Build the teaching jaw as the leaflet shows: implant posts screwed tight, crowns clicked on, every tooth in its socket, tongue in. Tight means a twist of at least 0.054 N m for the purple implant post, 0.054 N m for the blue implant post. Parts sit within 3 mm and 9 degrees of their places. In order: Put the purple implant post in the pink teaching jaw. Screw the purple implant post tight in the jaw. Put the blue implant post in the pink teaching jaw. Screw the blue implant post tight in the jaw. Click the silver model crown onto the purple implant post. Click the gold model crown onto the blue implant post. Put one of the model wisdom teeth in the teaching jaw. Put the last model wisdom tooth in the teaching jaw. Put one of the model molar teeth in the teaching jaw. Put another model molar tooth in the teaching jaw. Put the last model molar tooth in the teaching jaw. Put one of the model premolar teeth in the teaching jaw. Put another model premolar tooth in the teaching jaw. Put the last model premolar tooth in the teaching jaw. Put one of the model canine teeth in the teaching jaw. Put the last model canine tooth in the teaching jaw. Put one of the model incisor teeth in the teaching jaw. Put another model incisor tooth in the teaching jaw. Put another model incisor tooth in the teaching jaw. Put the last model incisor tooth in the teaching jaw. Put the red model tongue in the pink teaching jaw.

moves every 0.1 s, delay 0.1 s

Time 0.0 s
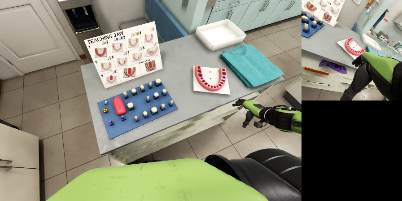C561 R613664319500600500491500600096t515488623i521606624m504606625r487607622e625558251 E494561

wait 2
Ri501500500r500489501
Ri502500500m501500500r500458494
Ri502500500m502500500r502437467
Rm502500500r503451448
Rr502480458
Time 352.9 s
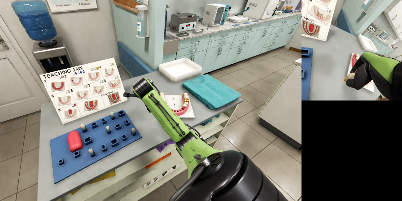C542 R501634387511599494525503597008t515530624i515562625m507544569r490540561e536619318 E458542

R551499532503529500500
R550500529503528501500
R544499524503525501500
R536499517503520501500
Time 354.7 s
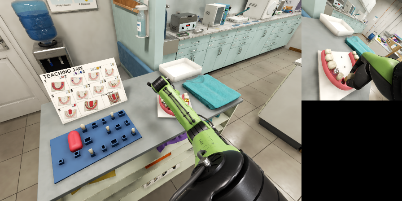C542 R529644403504600500573497569008t515530624i515562625m507544569r490540561e547611323 E458542

R497505498500498500500
R498509499
R500511500501500501500
R500513500
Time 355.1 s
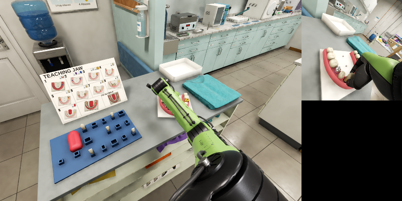C542 R529646403503600500572498570008t515530624i515562625m507544569r490540561e547611323 E458542

R500513500500500501500
R500510500
R499508500
hold
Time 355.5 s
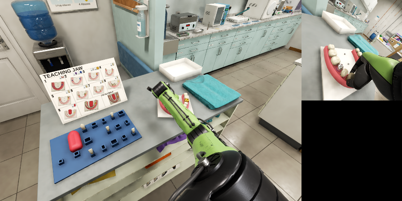C542 R529652403502600500572499570008t515530624i515562625m507544569r490540561e547613321 E458542

hold
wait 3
Rt500502500i500498500
Rt501500500i500499500
Rt500498500i500501500
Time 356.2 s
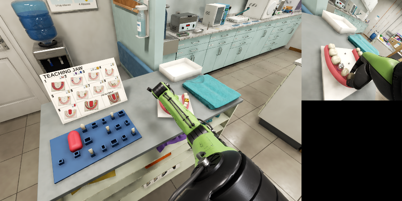C542 R528652403502600500572499570009t515530625i515563626m507544569r490540561e547613321 E458542

Rt500497500i500503500
Rt500496500i500504500
Rt500493500i500508500m500500501r500500501
Rt500493500i500508500m500500502r500500503
